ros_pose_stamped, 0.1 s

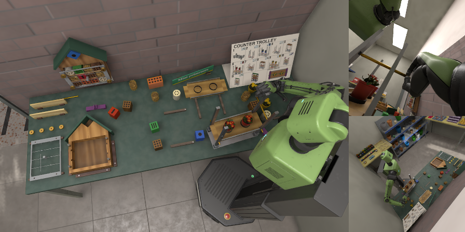R 256 -312 260, 45 86 -24, 16 19 97, 0, tips 18 38 105, 19 53 107, 7 44 65, -9 36 62. Base. Camera 235 401 1381, 24 -30 -92, -79 -61 -1
pose: {position: {x: 0.2558, y: -0.3119, z: 0.2599}, orientation: {x: 0.209, y: 0.759, z: 0.602, w: 0.130}}
gripper: {position: 0.0000}
thumb: {thumb_x: 0.0179, thumb_y: 0.0381, thumb_z: 0.1048}
index: {index_x: 0.0191, index_y: 0.0533, index_z: 0.1068}
middle: {middle_x: 0.0068, middle_y: 0.0435, middle_z: 0.0655}
ring: {ring_x: -0.0094, ring_y: 0.0358, ring_z: 0.0618}
base: {forward: 0.0000, left: 0.0000, turn_left: 0.000}

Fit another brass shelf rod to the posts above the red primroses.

pose: {position: {x: 0.2528, y: -0.3099, z: 0.2600}, orientation: {x: 0.209, y: 0.755, z: 0.607, w: 0.130}}
thumb: {thumb_x: 0.0208, thumb_y: 0.0564, thumb_z: 0.0930}
index: {index_x: 0.0233, index_y: 0.0352, index_z: 0.0936}
middle: {middle_x: 0.0068, middle_y: 0.0435, middle_z: 0.0659}
ring: {ring_x: -0.0095, ring_y: 0.0361, ring_z: 0.0612}
